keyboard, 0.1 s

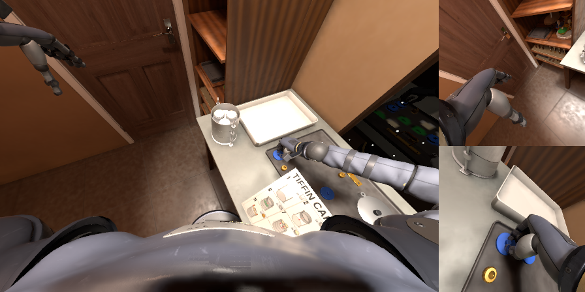R 306 655 344, 0 100 1, -28 -1 96, 3, tips 15 32 124, 16 56 126, 6 44 73, -10 40 65, -21 39 59. L -403 242 360, 0 100 0, 1 0 -100, 96, tips 15 12 123, 21 -106 124, 4 -106 125, -13 -107 122, -28 -104 102. Base. Camera 1484, 0 86 51, 100 0 0

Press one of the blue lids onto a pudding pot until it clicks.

R> x3 middle 0 0 -1 ring 0 0 -2 little 0 0 -1
